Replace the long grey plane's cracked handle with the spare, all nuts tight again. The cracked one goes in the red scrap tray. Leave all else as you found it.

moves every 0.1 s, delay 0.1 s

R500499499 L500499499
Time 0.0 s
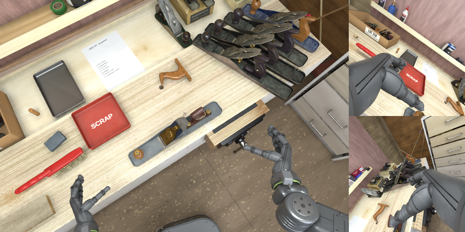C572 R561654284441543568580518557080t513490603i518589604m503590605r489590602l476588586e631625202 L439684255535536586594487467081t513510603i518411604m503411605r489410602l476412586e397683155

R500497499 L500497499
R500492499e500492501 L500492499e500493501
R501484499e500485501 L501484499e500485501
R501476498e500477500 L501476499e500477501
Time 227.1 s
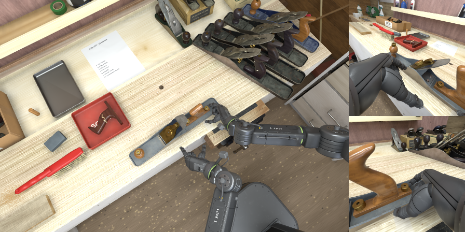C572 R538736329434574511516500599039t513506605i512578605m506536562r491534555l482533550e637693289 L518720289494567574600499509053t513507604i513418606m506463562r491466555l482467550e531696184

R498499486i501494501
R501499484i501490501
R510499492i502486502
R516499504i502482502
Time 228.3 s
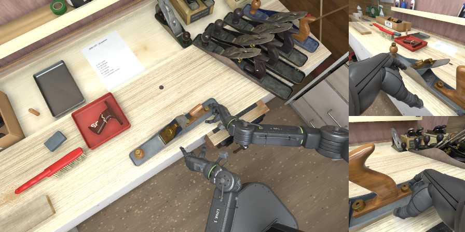C572 R538736329434574511516500599039t513506605i512578605m506536562r491534555l482533550e637694289 L518720289494567574600499509053t513507604i513418606m506463562r491466555l482467550e531696184

R498499486i501494500
R501499485i501490501
R510499500i502486501
R517499516i502483502
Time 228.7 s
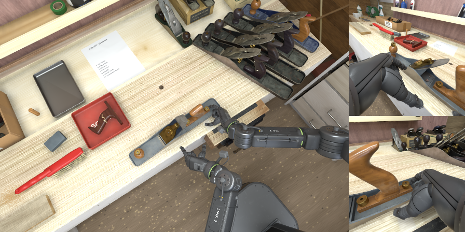C572 R538736326434574511516500599042t513505605i511585603m506536562r491534555l482533550e637694288 L518720289494567574600499509053t513507604i513418606m506463562r491466555l482467550e531696184

R515499520i502483501
Ri501493501
R504500506i500502500
Ri499506500
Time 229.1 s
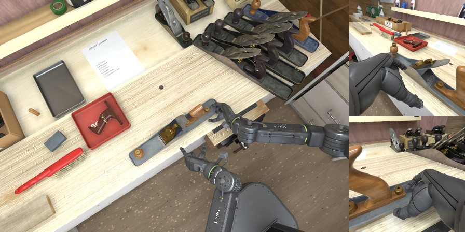C572 R542736331434574510515500599033t513506605i513567605m506536562r491534555l482533550e641694291 L518720288494567574600499509053t513507604i513418606m506463562r491466555l482467550e531696184

hold
R502499499
R504496499t500495500i500506500
R507491499t500489500i500511500
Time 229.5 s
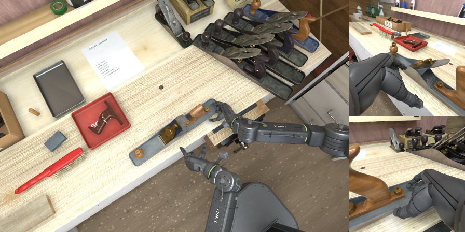C572 R542736331434574511515500599036t513505605i512573605m506536562r491534555l482533550e641694291 L518720289494567574600499509053t513507604i513418606m506463562r491466555l482467550e531696184

R511483500500499501500t500485499i501515499
R515474501500497501500t500489498e520495514
R519463506500493502500e529489522
R522451511500487504500i500501499e537482529
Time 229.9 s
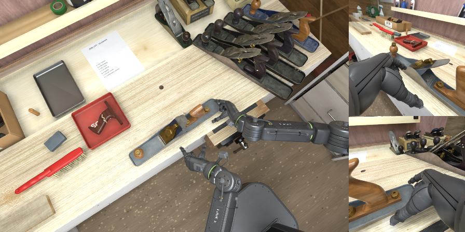C572 R545730331433574509514500599059t513491604i513588604m506536562r491534555l482533550e646694293 L518720289494567574600499509053t513507604i513418606m506463562r491466555l482467550e531696184

R523442515500481505500e543475533
R524436518499478506500e544468534
R522438517499478506500e540465531
R519444515500481506500e533466526
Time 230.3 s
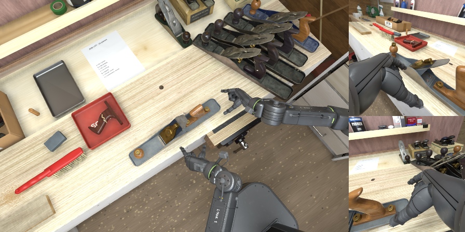C572 R552711336429570495493500600058t513490603i513585605m506536562r491534555l482533550e659687303 L518720289494567574600499509053t513507604i513418606m506463562r491466555l482467550e531696184

R514458511500486505500
R508475506
R504489502500496501500
hold
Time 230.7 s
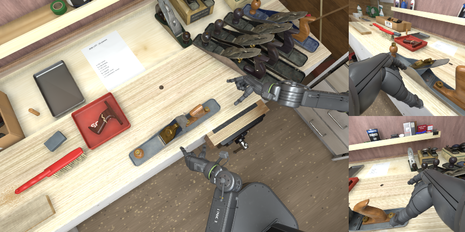C572 R557699339427567484479500598058t513490603i513585605m506536562r491534555l482533550e668678310 L518720289494567574600499509053t513507604i513418606m506463562r491466555l482467550e531696184

hold
hold
hold
hold
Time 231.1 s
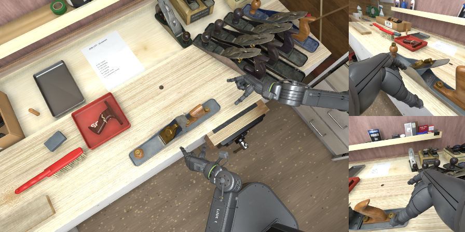C572 R557698339428567484478500597058t513490603i513585605m506536562r491534555l482533550e668677311 L518720289494567574600499509053t513507604i513418606m506463562r491466555l482467550e531696184

hold
hold
hold
hold
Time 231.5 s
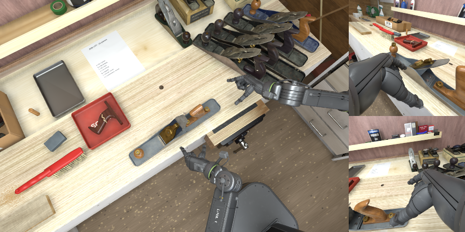C572 R557698340428567484478500598058t513490603i513585605m506536562r491534555l482533550e668677311 L518720289494567574600499509053t513507604i513418606m506463562r491466555l482467550e531696184

hold
hold
hold
hold
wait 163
done
